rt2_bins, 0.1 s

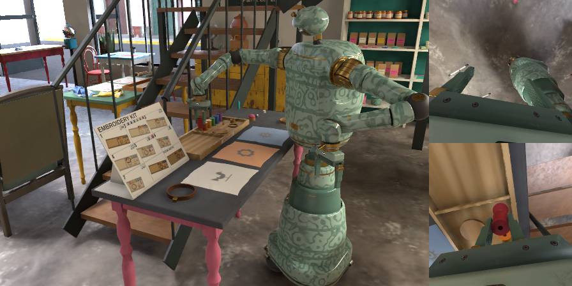R 477 -428 915, -1 0 -100, 68 -73 0, 31. L 259 402 891, 0 0 -100, 0 -100 0, 110. Base. Camera 1123 1454 1520, -34 -88 -35, -93 37 -2

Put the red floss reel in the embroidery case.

0 128 128 126 128 128 128 188 128 128 128 128 128 128 0 128 128 128
